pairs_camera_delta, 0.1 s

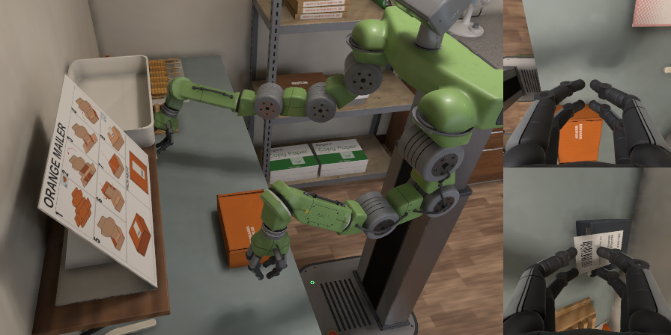R -361 -79 1603, -47 76 45, -82 -19 -53, 28, tips 19 -22 147, 18 22 147, -18 23 147, -18 -22 147. L 32 266 1140, -13 76 63, -97 4 -25, 6, tips 18 11 147, 18 -11 147, -18 -11 147, -18 11 147. Base. Camera 1889, 3 -75 -66

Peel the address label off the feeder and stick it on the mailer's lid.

R: position x=-5 y=+14 z=+10 rotation rx=+0.1 ry=-0.1 rz=+0.2 grip=-1 index index_x=+0 index_y=+0 index_z=+0 middle middle_x=+0 middle_y=+1 middle_z=+0 ring ring_x=+0 ring_y=-1 ring_z=+0 | L: position x=+0 y=+0 z=+0 grip=-1 index index_x=+0 index_y=+0 index_z=+0 middle middle_x=+0 middle_y=+0 middle_z=+0 ring ring_x=+0 ring_y=+0 ring_z=+0 | base forward=+0 left=+0 turn_left=+0.0
